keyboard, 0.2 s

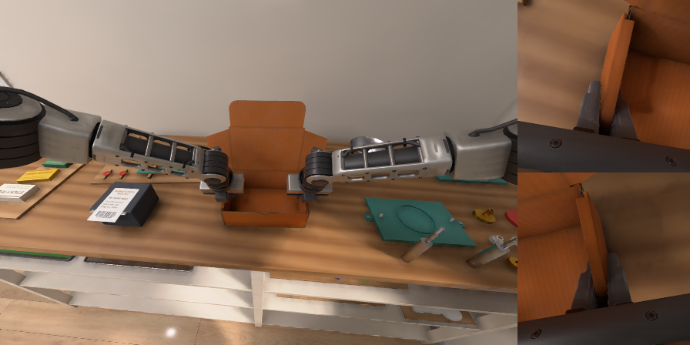R 134 445 388, 2 90 43, 100 -1 -3, 9. L -96 447 392, 1 91 42, 100 0 -2, 9. Base. Head 0 42. Camera 485, 0 67 74, 100 0 0

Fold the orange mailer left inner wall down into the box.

R> d2 f12 w2 k1 q1 j1 x2 L> f10 x1
